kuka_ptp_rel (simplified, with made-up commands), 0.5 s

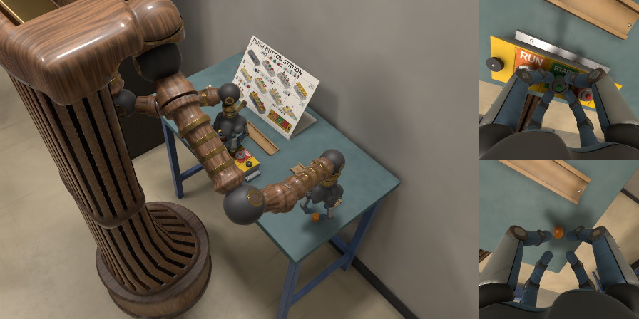R joints 102 63 -113 96 59 -72 118, 425 -644 89, 0 0 -100, -41 -91 0, 48, tips 0 -34 178, 34 0 178, 0 34 178, -34 0 178. L joints 86 -13 -130 96 -10 -104 -167, 400 -177 81, 0 -1 -100, 87 -49 0, 37, tips 0 28 179, 29 1 179, 0 -28 178, -28 0 179. Torso joints 637. Base. Camera -389 -1063 1458, 43 45 -78, 73 -68 1

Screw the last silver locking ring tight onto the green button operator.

R: GRIP(44.5)
R: SET_thumb({thumb_x 0.0, thumb_y -2.8, thumb_z 1.8})
R: SET_index({index_x 4.3, index_y 0.3, index_z 1.9})
R: SET_middle({middle_x 0.4, middle_y 4.0, middle_z 2.3})
R: SET_ring({ring_x -3.8, ring_y 0.3, ring_z 1.9})
L: PTP_REL {A1 -5.67, A2 -2.18, A3 7.84, A4 0.92, A5 -3.00, A6 -0.38, A7 26.30}
L: GRIP(49.8)
L: SET_thumb({thumb_x 0.0, thumb_y 7.4, thumb_z 0.6})
L: SET_index({index_x 6.4, index_y 0.1, index_z 0.3})
L: SET_middle({middle_x 0.2, middle_y -7.1, middle_z 0.2})
L: SET_ring({ring_x -7.4, ring_y 0.0, ring_z 0.3})
